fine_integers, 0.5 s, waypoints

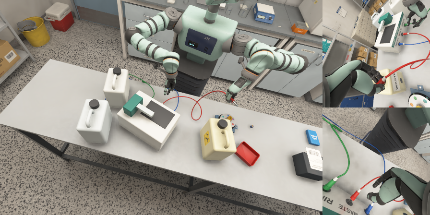R 495 -35 118, 65 5 -75, -73 30 -61, 9, tips 13 24 104, 13 55 106, 5 37 62. L 493 266 282, -3 25 -97, -87 47 14, 10, tips 13 -27 104, 21 -49 106, 6 -50 105. Base. Camera 1042 106 853, -51 -15 -85, -43 89 11
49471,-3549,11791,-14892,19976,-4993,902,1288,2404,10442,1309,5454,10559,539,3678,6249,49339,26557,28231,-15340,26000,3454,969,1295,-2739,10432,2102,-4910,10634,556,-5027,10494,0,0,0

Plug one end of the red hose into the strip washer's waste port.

50149,-3735,11303,-8630,24391,-3831,1048,1294,2287,10464,1316,5558,10565,534,3678,6279,49340,26564,28231,-15342,26006,3452,0,1531,-4118,10011,1869,-3919,10254,516,-4526,10278,-6,-8,0
